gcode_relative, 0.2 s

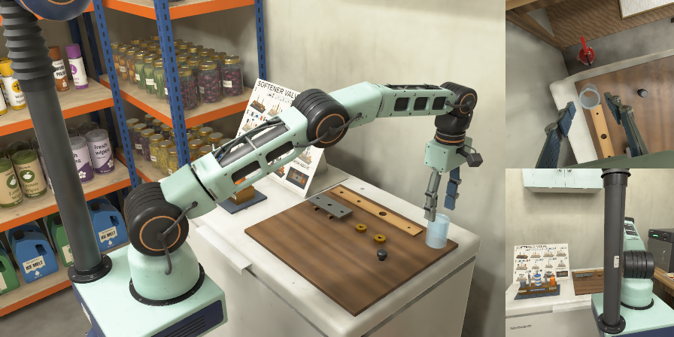R 696 -161 121, 0 0 -100, -100 0 0, 68. Base. Camera -235 -722 784, 50 73 -46, 81 -59 -7

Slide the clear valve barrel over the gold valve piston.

G91 G1 X0.6 Y-0.9 Z-18.0
